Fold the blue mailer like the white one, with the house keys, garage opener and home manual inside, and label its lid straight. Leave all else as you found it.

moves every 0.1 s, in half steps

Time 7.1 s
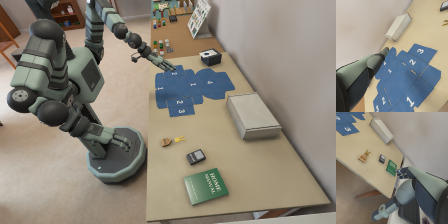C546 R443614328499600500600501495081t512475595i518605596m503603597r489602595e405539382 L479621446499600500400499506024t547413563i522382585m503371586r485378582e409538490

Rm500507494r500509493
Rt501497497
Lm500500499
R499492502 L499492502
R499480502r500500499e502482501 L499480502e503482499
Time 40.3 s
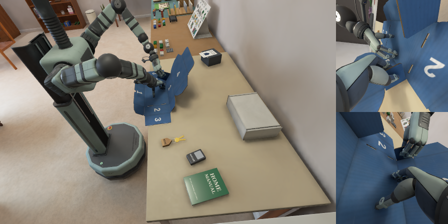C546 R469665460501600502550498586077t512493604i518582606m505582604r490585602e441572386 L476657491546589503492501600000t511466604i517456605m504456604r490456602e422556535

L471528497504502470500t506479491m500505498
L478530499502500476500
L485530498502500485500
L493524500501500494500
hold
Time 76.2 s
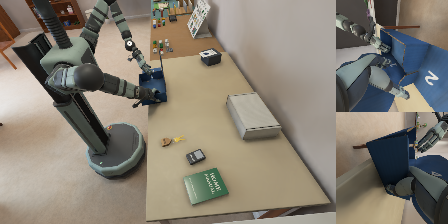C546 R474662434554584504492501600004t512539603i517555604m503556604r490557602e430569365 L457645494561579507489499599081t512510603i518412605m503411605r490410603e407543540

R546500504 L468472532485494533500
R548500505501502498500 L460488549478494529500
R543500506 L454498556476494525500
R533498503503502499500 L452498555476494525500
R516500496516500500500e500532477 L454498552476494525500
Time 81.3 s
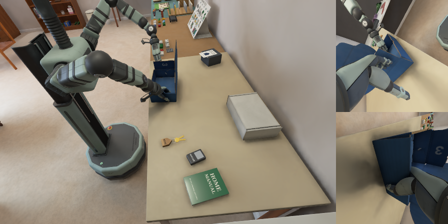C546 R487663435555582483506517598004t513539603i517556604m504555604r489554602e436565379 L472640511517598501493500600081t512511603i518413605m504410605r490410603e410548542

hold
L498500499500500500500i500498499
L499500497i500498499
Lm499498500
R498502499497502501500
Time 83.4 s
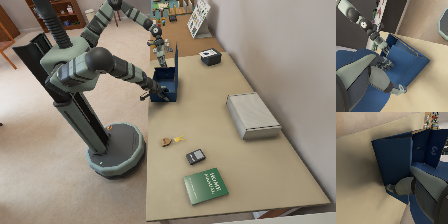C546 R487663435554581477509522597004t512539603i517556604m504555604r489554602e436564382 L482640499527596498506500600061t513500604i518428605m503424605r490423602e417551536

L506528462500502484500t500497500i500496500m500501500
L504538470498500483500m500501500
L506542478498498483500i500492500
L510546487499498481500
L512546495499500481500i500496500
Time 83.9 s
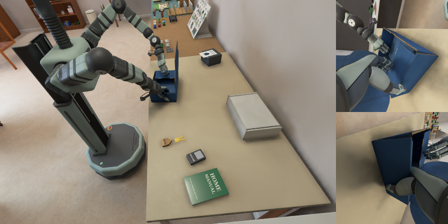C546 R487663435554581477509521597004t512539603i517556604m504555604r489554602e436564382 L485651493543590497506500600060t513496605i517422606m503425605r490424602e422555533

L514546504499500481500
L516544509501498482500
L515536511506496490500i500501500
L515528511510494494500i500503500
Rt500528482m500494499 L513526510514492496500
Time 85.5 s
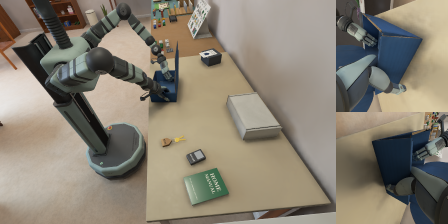C546 R487663435554581477509521597004t512539603i517556604m503555604r489554602e436564382 L491663496552585509500490599055t513495605i518426606m503429606r490430602e428563529

Lt503462491i499523497m500510498
L498500499t502473493i500520497
Lt501479492i500529492m500515497r500503500
L499498497496502500500i499530491m501515497r500506500
L498496499490506501500t501480492i499529491m501514497r500509500
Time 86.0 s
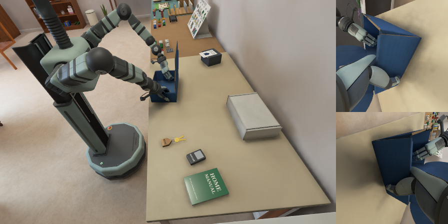C546 R487663435554581477509521597004t512539603i517556604m503555604r489554602e436564382 L491663496552585506501492600017t514471602i518442605m503442604r490434602e428564531

L498494499488508500500t501477490i499523492m500510498r500511500
L499492497488508500500t502476489i500517494r500511500
L499492495491506499500t502476489m500505500r500510500
Lt503476488i500514495m500504500r500507500
R496502502 L497494494i500515494m500506499r500505500
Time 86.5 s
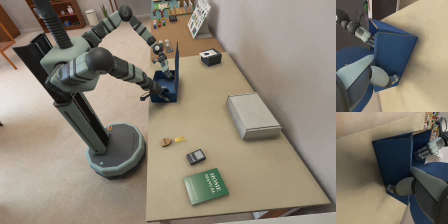C546 R487663435554581477509522597004t512539603i517555604m503555604r489553602e436563382 L491663497551586497506499600004t513467602i518451603m503450603r490449602e428567535

Lt503475487i499517493m500507498r500507498
Lt502474486r500505498
Lt502475488i497515493
L498504496499500497500t501478490i497513495m501504499
L498510499499500495500t501481492i498511495r500503499
L497512501t501483493i500511496m500503499
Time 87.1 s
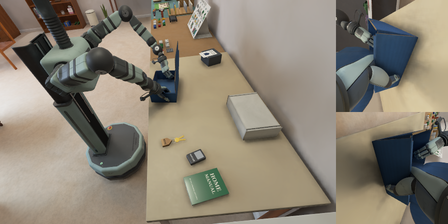C546 R487663435554581477509522597004t512539603i517556604m503555604r489553602e436564382 L491663497553585497506500600004t512468603i517452604m504451604r489450602e428568535

L498518503499500497500t501484494i500510496r500502499
L498520503t501485494i500509496r501503499
L498524503m500502499
L498526503t503484494i500507497m500504499
L497528505
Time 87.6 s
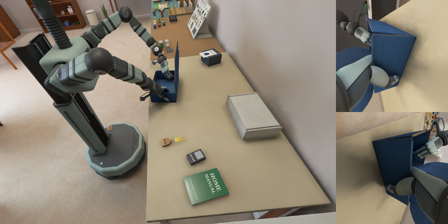C546 R486663435554581477509521597004t512539603i517556604m503555604r489554602e436564382 L491664497555584497506500600005t511469603i518453604m503451604r490451602e428569535

L497528505
Lt503485494r500502499
Lm501503499
hold
hold
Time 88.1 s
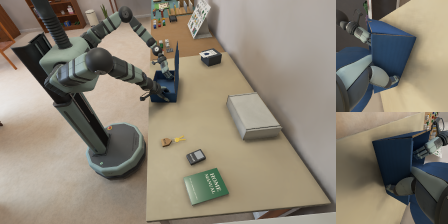C546 R486663435554581477509521597004t512539603i517556604m503555604r489553602e436564382 L491664497554584497506500600005t511469603i518453604m504451604r490451602e429569535

Lt503487495i500505498m500502499r500501500
Lt503490497i500503499m500501499
Lt503493498i500502500m500501500
Lt502494499i500501500
L499526506t502495499m500501500
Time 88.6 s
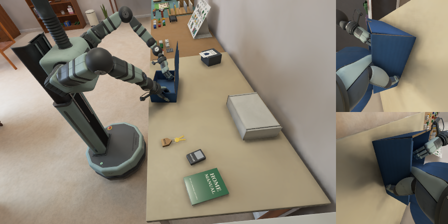C546 R486663435554581477509521597004t512539603i517556604m503555604r489553602e436564382 L491665497554584497506500600006t511470603i518452604m504451604r490451602e429569535

Lt502496499i500501500m500500499
Lt502496499m500499500
Li499500500
L499522506t502494498i500502499m500501500
R499498502 L499510506t503483494i499508497m500504499r500502499
R499496502 L496500507t505472486i499514494m500508497r500504499
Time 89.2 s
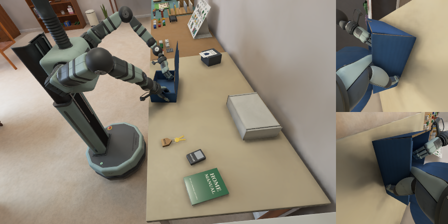C546 R486663435554581477509521597004t512539603i517556604m503555604r489554602e436564382 L491665497553585497506500600005t511469603i517452604m504451604r489451602e429569535

R499494502500494500500 L489498507500498496500t505470484i499516493m500508496r500505498e492496514
R497496501500490500500 L478498506499492495500t505470484i500517492m500510496
R497498501498488499500 L468498503498488496500i501518492
R498498499498486499500e502510489 L466500503499486497500r501505498
R500500500500486500500 L471500502499488497500t506470483i501517492
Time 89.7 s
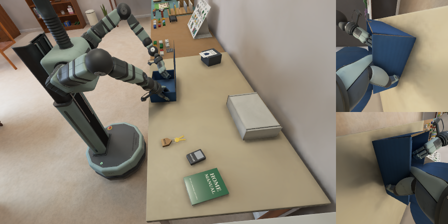C546 R486662436556581483499521598004t512539603i517556604m503555605r489554602e436564380 L485664498554584503496499600004t511469603i517453604m502452605r489451602e426565537

R501500498500490500500 L478500501499490497500
L486500501
hold
hold
hold
B504500500
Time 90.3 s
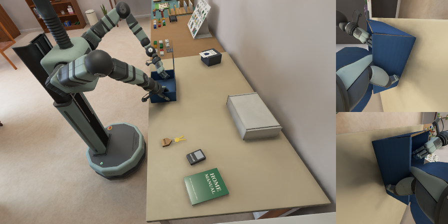C546 R487662436556581485495521598004t512539603i517556604m503555605r489554602e436564379 L483664498554584504493499600004t511469603i518453604m502452605r489451602e425563538

B513500500
L502502501 B524500500
B530500500
B528500500
B518500500
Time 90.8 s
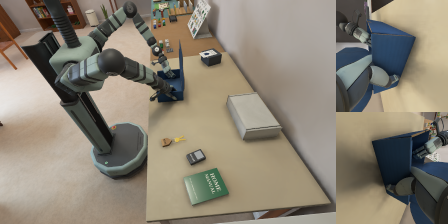C546 R499663437556581485495521598004t512539603i517556604m503555605r489554602e448565380 L495664499553584504493500600004t512469603i518453604m502452605r489451602e437563538

hold
hold
Lm502510495
hold
hold
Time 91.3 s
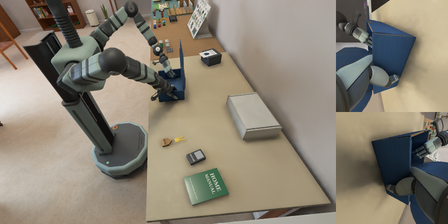C546 R499662437557581485496521598004t512539603i517556604m503555605r489554602e449564380 L495664499554584504493499600004t512469603i518453604m504452605r489451602e438563538

hold
hold
hold
R498498499500500500500t499515493i500491498m500497499r500499500 L498498499500500500500t501484493i499509496m500505497r500502499
Rt500501500i500499500m500499500r500500501 Lt500501500i500501500m500501500r500501500
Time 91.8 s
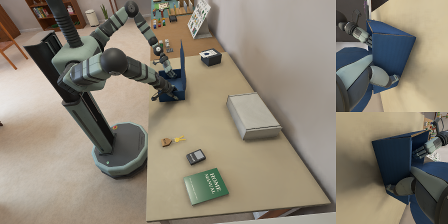C546 R500662437556581485495521598005t512539603i517556604m503556605r489554602e449564380 L496664499553585505492499600005t512469603i518453605m505452605r489451602e438563538

Rt500499500i500501500m500501500r500501500 Li500499500m500499500r500499500
hold
Rt499500499i500501500m500501500r500501499 Lt500500499i500499500m500499500r500498500
Rt500499500m500501500r500502500 Li500499500m500499500
Rt500495500i500504500m500505500r500505500 Lt500504500i500495500m500495500r500495500
Rt500485500i500511500m500510500r500508500 Lt500509501i500491500m500492500r500492500
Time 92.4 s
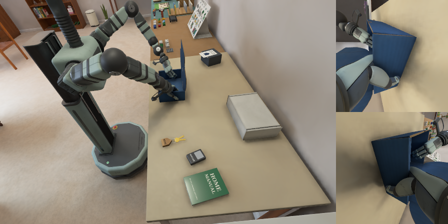C546 R500662437556581485495521598011t512536604i517560605m503559605r489557602e449564380 L496664498553584505493499600011t512472603i518449605m505449605r489448602e438563538

Rt500480501i500516500m500511500r500510500 Lt501512501i500488500m499489500r500491500
Rt500479501i500515500m500511500r500511500 Lt501512501i500487501m499488500r500490500
Rt500483500i500512500m500511500r500511500 L497500501t500512500i500488500m499488500r500489500
Rt500486500i500509500m500511500r501511500 Lt500511500i500488500m500489500r500488500
Rt500490500m500507500 Lt500511500i500490500m500490500r500488500
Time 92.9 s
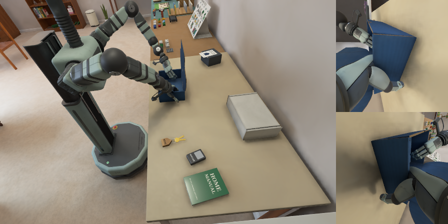C546 R500662437556581485495521598056t512510604i517580605m503576605r489573602e449564380 L496664499553584505493499600045t512489604i518431605m504432605r489432602e438563538

Ri500502500m500502500r500503500 Lt500507500i500494500r500492500
Ri500499500r500499500
Ri500497500m500498500
Rm500497500r500499500
Ri500497500
Rm500498500
Ri501497500
Ri501497500
Ri500497500
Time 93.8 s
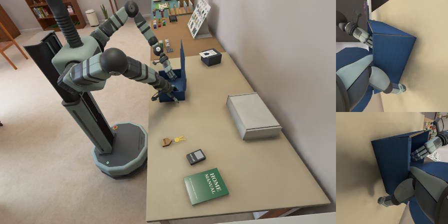C546 R500662437556581485495521598060t512503605i518576605m503575605r489575602e449564380 L496664499553585505493499600058t512496604i518425605m504425605r489425602e438563538

hold
hold
R496484502512500507500 L499484502500502504500
R494470506523502516500 L501470503498504511500
R493462505526506522500 L500456504495504516500
R492458507525508524500 L496450507491504523500
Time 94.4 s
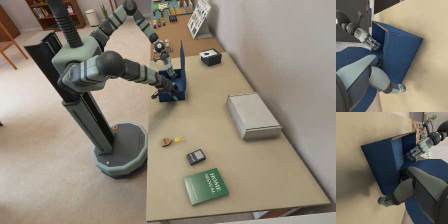C546 R499657438547588495496507600059t512503605i517575605m503575605r489575602e446564374 L496659499547588502495500600058t512496604i518425605m504425605r489425602e436559538

R491454508517512526500 L494448510487504527500
R490452510507516527500 L492448514485502530500
R489454512504520530500 L491448516485502530500
R490458517505522528500 L490452517485500530500
R489470526505524524500 L493470528485488521500
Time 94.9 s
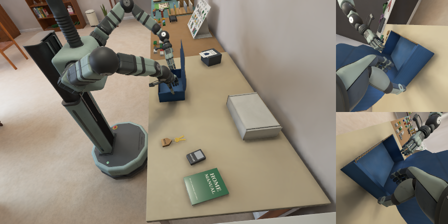C546 R496645441522597499512499599059t512503605i517575605m503575605r489575602e443559374 L493645502521597489495513599058t512496604i518425605m504425605r489425602e431557544

R488480537506526522500 L497488542489476512500
R487488546508528518500 L495496548488472509500
R486496552510530515500 L495496548488472509500
R488500553511532513500 L498496547489472507500
R490500550509528512500 L499496546489472507500
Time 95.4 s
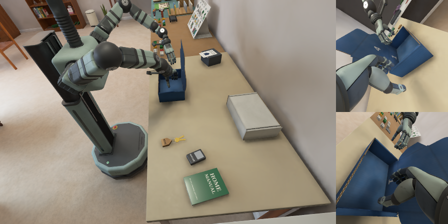C546 R492643454506600502539496592059t512503605i517575605m503575605r489575602e446559380 L493644515515597482469522592058t512496604i518425605m504425605r489425602e425560554

R492498530508516507500 L497494545491472508500
R495498509503506502500 L498494540491474508500
L499496522494484503500
L499498506499494502500
hold
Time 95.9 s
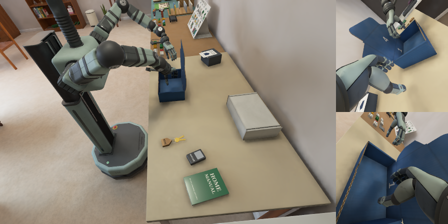C546 R491643458502600505546495589059t512503605i517575605m503575605r489575602e447559382 L492643523513597477451526583058t512496604i518425605m504425605r489425602e420561560

hold
hold
hold
L497496498
R498500496
Re504508498
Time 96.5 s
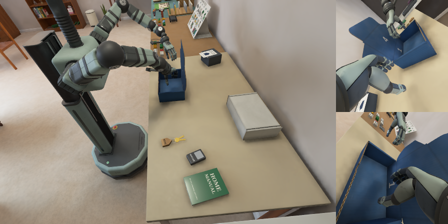C546 R491643458503600505546495589059t512503605i517575605m503575605r489575602e447559382 L492643523513597478451526583058t512496604i518425605m504425605r489425602e420561560

hold
hold
R504538514496508502500 L536500502492500498500
R506576529493514505500 L572500507484500495500
R506586529494512503500 L579504504482500494500
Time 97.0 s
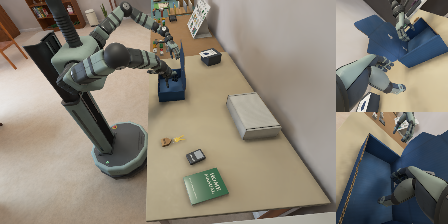C546 R492653462500600501551499586059t512503605i517575605m503575605r489575602e451564388 L503643524515594471452533581058t512496604i518425605m504425605r489425602e424568560

R503574518495508501500 L565504491482498494500
R497556505 L537500475489498496500
R497538498501502498500 L514498464493500496500
R496526495 L505498459496500495500
R498520496 L500500463496500495500
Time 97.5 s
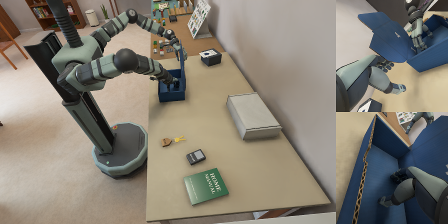C546 R493665464501600500554499584060t512502604i517575605m503575605r489575602e455572393 L511644516518591463453541578058t512496604i518425605m504425605r489425602e431578558

Rt501501500 L487502479497506498500
R498516496t501502500 L472502493500514500500
Rt501503500 L464502495501518498500
L464500495501518498500
Rt502505501 L467498490501522498500
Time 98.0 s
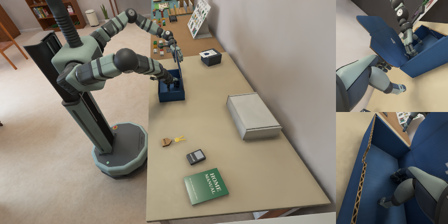C546 R493665464501600500554500584061t512501604i517575605m504574604r489575602e455572394 L503644514514590460464543583058t512496604i517425605m504425605r489425602e430577559

Ri500500501m500502501 L470498485501526498500
Rt502506501 L475498476501530498500
Rt502507501 L480498470502530497500
Rt502508500m500502501 L484498463501528494500i502498500
Rt501506501i500499500m500500501 L488496461502524489500i502497500
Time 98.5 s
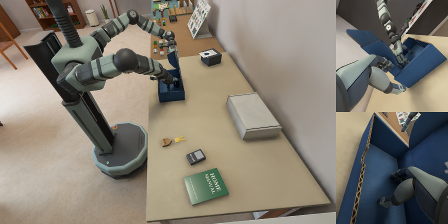C546 R493665464501600500554499584061t512501604i518575606m504574605r489575602e455572393 L498644508508590458488543590056t512496604i517426605m503429605r489425602e433579556

Rt501510501i500496500m500498500 L495496458503518483500i502497500
R497516494t501513500i500494500m500497500 L501494454503510479500i500499500m501495500
Rt501512500i500496500m500499500 L511494453503506479500m501494500
Rt501510500 L521496456503504483500r500495500
Rt501506500i500499500m500501500 L529498466503502488500i500501500m500499500r500494500
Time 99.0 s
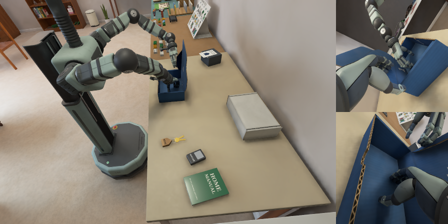C546 R493665464501600500554500584054t512506604i517572606m504572605r489575602e455572394 L501643498519589459501542591060t512496604i518425605m504424605r490428602e436576551

Rt501503500i500501500 L530498476502498492500m500501500r500493500
Rt500502500m500502500 L506498485504494498500
Rt500501500 L476498493507490504500r499494499e483464506
Ri500502500 L457496498509486508500e474448508
Rt500500501 L453498498509484508500e473446503
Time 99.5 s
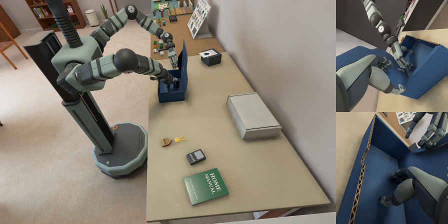C546 R493665464501600500554499584055t512505604i517572605m504574605r489575602e455572394 L497642496521591465493537593059t512496604i518425605m504425605r490422602e434569550

L453500494510482510500r499499500e474446497
Re505516496 L452500491513480514500e474448492
L453500489513478514500r499501501
L456500488514480512500r500502501
Ri500501500 L472500493509488508500r500503500
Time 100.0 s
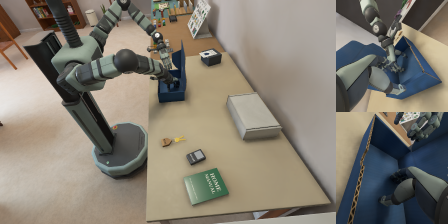C546 R493665464500600500554500584056t512505605i517573605m504574605r489575602e455572393 L485643494516596479472525593059t512496604i518425605m504425605r489423602e427555548

hold
hold
hold
L499498497
hold
hold
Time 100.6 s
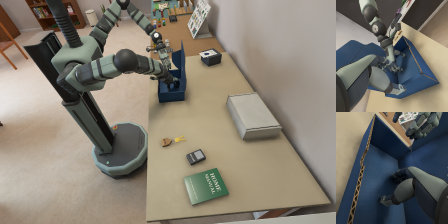C546 R493665464500600500554500584056t512505605i517573605m504574605r489575602e455572393 L484643494516597480471524593059t512496604i518425605m504425605r489425602e426554547

R493490492
R494464487
R498438487t500498500i500501500
R494426483504498498500
R494420466507496495500
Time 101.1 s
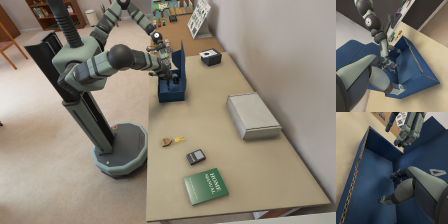C546 R492654461501600501554499584058t512504605i517575605m504574605r489575602e451565389 L484643494516597480471524593059t512496604i518425605m504425605r489425602e426554547

R495424449510492494500
R500440428513490494500e462490413
R503458414513490494500e460508405 L501500494
R505478404513490494500 L507502476506492506500
R507494400511488493500 L512502456510482510500
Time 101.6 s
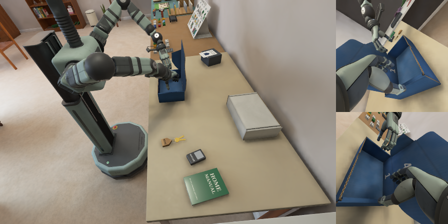C546 R493640442506599512546486588058t512504605i517575605m504574605r489575602e440562365 L485643492514597482469522592059t512496604i518425605m504425605r489425602e427553545

R509504397510492494500 L515502446511478513500
R508506398510498494500 L517502447513478514500
R507506400510500494500 L516504449513478514500
R506508409509500496500 L514504452511478513500
R502504445 L507502472
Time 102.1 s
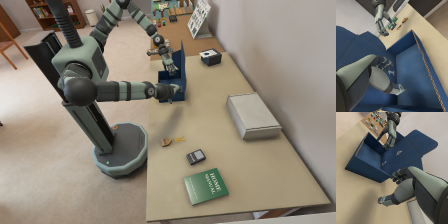C546 R496641415511597523542475587058t512504605i517575605m504574605r489575602e428570348 L490644478504600495448506585059t512496604i518425605m504425605r489425602e432549529

R500500484 L502500492502496501500
L500498504
hold
hold
hold
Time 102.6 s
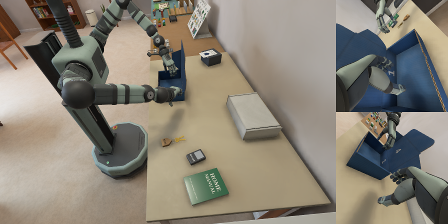C546 R496641413511597523542474587058t512504605i517575605m504574605r489575602e427571347 L490644477503600496447505584059t512496604i518425605m504425605r489424602e432549528

R535500499508500498500 L503538488503494502500
R571502502516500496500 L509578477506486506500
R578506508518500497500 L510588478506488506500
R565504519515500497500 L506574485503492502500
R534500529512502495500 L499554495
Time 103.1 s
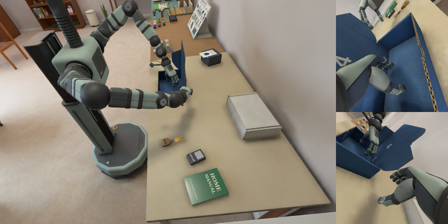C546 R512642415513593535541463583058t512504605i517575605m504574605r489575602e437577353 L492661473500600500440500580059t512496604i518425605m504425605r489424602e441559520

R509498536507502495500 L495538501
R501498538505500496500 L495526504
R500502537504498498500 L498520503
R487504522503494499500 Lm499500500
R473502507500488500500 L497520505
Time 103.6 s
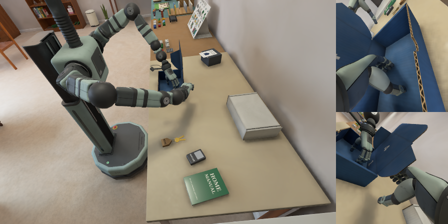C546 R513643423515591540539458582058t512504605i517575605m504574605r489575602e440580355 L492666472501600500439500580059t512498604i518426605m504426605r489424602e444562519

R465500501500484500500e489504487 Li500499500
R464500502500482500500 Lt501497501m500498501
R466500506499478497500 Lm500498501
R470498512499472497500i501500500 Lt501496501i500498500
R474498522499470497500 Lm499497501
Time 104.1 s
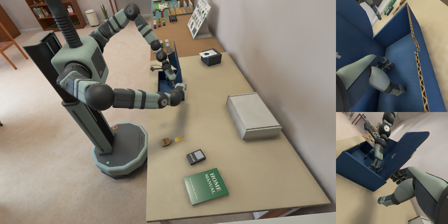C546 R504643424508590542522457588058t512504605i516575605m504574605r489575602e439580354 L492666472501600500440500580060t513499604i518427605m504427605r489424602e443562519

R478500529498470496500 Lt500495501i499497500
R482500536499472495500 Lm499496501
R487498539499476490500i503502500 Lt501494500
R494496543498484483500m500502500 Lt501494500
R499494546499490478500i500501500 Lt500496500i500502500m500499500
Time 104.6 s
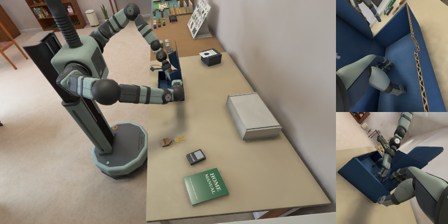C546 R500642432507590542500458591057t512504605i519575605m503571605r489572602e443579359 L492666472501600500440500580061t512498604i517424605m503427605r489424602e444562519

R508494546499494478500i499500500m500505501 Lt500491500i500505500m500501500
R517496542498496483500m500502501r500506500 Lt501490500i500506500
R528498535500498488500m500499500 Lt500492501i500505501
R531498527500502493500m500499500r499507499 L494520506t500493501i500503501m500500501
R504498514497506498500r499506499 Lt500495501
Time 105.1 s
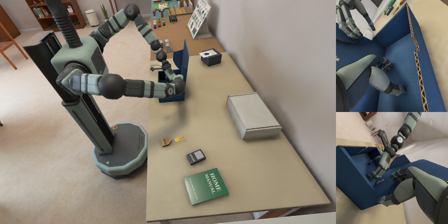C546 R505641441518589543491458591059t512504605i518575605m503575605r490574602e447579365 L492666472501600500440500580060t512498604i517425606m503427605r489424602e444562519

R473498503492510502500r499505499 Li500502500
R459498499490514506500 Lt500493500i500503500
R456498500491516508500r499502500 Lt500491500i500504500
R454498503490518510500e476474482
R452498507487520511500r499500501e477474484 Lt500492501i500503500
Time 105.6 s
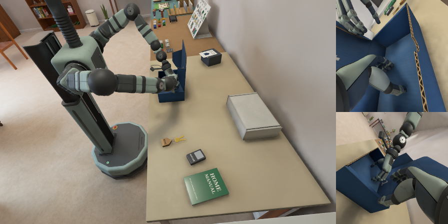C546 R495641441518593532506466594059t512504605i518575605m503575606r489578602e441571361 L492666472501600500439501580060t512498604i517425605m503427605r489424602e444562519

R451500509486522513500r500499501 Lt500494501
R457500507486520513500r500498501 Lt500495501i500502500
R474500506492512507500r501497500 Lt500496500i500501500m500499500
R491500504
Lt500495500
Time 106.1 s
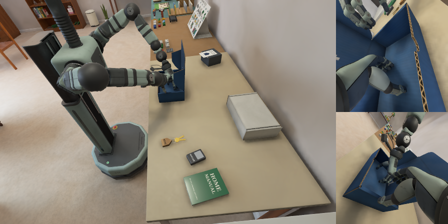C546 R486641441515597521521476595059t512504605i518575605m503575606r490576602e438565360 L492666472501600500439500580060t512498604i517426605m503427605r489424602e444562519

Lt500496500
hold
Lt500497500i500501500
R501500503
R502500504 Li500501500
hold
